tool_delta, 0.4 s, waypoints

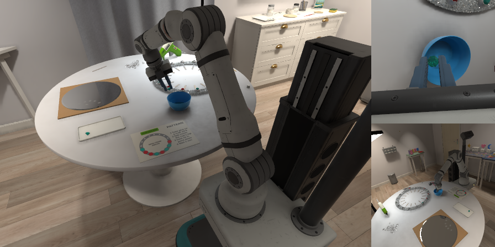R -94 461 869, 33 94 10, 93 -34 13, 17. Base. Camera 557, -1 62 79, 100 2 0

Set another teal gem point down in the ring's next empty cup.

R559610543503511552496 B500500500
